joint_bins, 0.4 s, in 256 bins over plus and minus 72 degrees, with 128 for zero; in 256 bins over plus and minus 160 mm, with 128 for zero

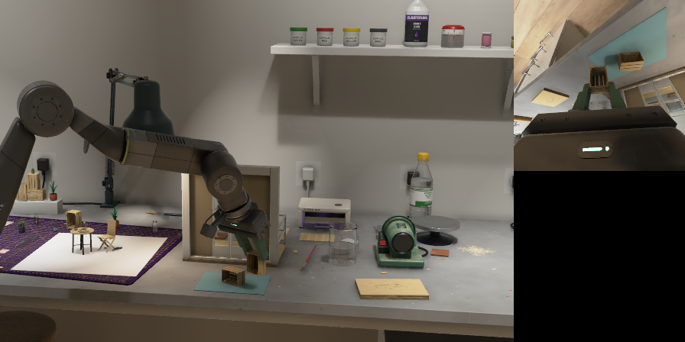R joints 56 39 62 19 53 -39, 433 -557 95, 46 -21 -86, 42 91 0, 33. Torso joints 237. Base. Camera -1122 -943 624, 95 23 -21, 24 -97 1

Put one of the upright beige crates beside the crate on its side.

126 130 132 128 122 128 69 128 128 128 128
